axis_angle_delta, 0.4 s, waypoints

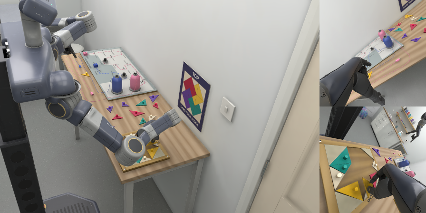R 488 -135 61, 17 12 -98, -58 81 0, 2, tips 15 34 125, 16 57 125, 6 45 67, -10 41 59, -22 40 54. L 238 563 222, 0 0 -100, -100 0 0, 72, tips 15 12 123, 15 -106 124, 6 -44 74, -10 -40 66, -22 -39 60. Base. Camera -54 -1153 1094, 40 71 -58, 89 -44 8

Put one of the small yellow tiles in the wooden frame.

right position: -0.1 -0.1 -0.3; rotation: -0.02 0.03 1.00 2.0; gripper: 0.0; thumb: 0.1 0.6 -0.2; index: 0.1 -0.5 -0.1; middle: 0.0 0.0 0.0; ring: 0.1 -0.1 0.0; little: 0.0 0.0 0.1
left position: 0.0 0.1 0.0; rotation: 0.50 -0.86 -0.09 0.1; gripper: 7.1; thumb: 0.0 0.0 0.0; index: 0.0 0.0 0.0; middle: 0.0 0.0 0.0; ring: 0.0 0.0 0.0; little: 0.0 0.0 0.0
base: 0.0 0.0 0.0
